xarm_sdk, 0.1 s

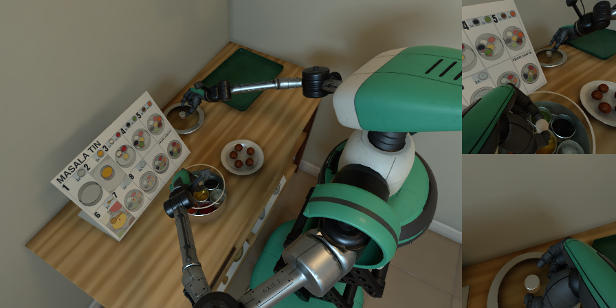R 727 -158 68, 39 51 -77, 80 -61 0, 29, tips 15 17 124, 15 77 125, 6 44 75, -10 40 66, -21 39 60. L 460 140 120, -20 -49 -85, -92 38 -1, 8, tips 15 -30 124, 15 -61 125, 7 -45 63, -10 -43 56, -22 -41 51. Base. Camera 111 535 999, 29 -51 -81, -87 -50 0
right.set_servo_cartesian([727.3, -157.8, 68.1, 179.7, -39.9, 53.0])
right.set_gripper_position(253)
right.move_thumb(14.7, 16.6, 124.0)
right.move_index(15.3, 76.8, 125.3)
right.move_middle(6.1, 43.6, 74.7)
right.move_ring(-9.8, 40.2, 66.3)
right.move_little(-21.2, 39.0, 59.9)
left.set_servo_cartesian([460.4, 139.9, 120.0, -179.5, -31.8, -112.9])
left.set_gripper_position(68)
left.move_thumb(15.2, -30.4, 124.2)
left.move_index(15.4, -61.4, 125.3)
left.move_middle(6.6, -44.8, 62.6)
left.move_ring(-9.9, -42.9, 55.9)
left.move_little(-21.7, -41.3, 51.0)
base.move(0.0, 0.0, 0.0)

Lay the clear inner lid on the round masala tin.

right.set_servo_cartesian([727.1, -157.4, 68.5, 179.7, -39.9, 53.0])
right.set_gripper_position(256)
right.move_thumb(14.9, 16.3, 124.0)
right.move_index(15.3, 77.0, 125.3)
right.move_middle(6.1, 43.5, 74.8)
right.move_ring(-9.9, 39.9, 65.8)
right.move_little(-21.4, 39.0, 59.5)
left.set_servo_cartesian([460.7, 140.9, 119.9, -179.5, -31.8, -112.9])
left.set_gripper_position(0)
left.move_thumb(16.1, -44.6, 120.1)
left.move_index(17.4, -48.1, 120.8)
left.move_middle(6.6, -44.8, 62.5)
left.move_ring(-10.0, -43.2, 55.7)
left.move_little(-21.1, -40.5, 51.7)
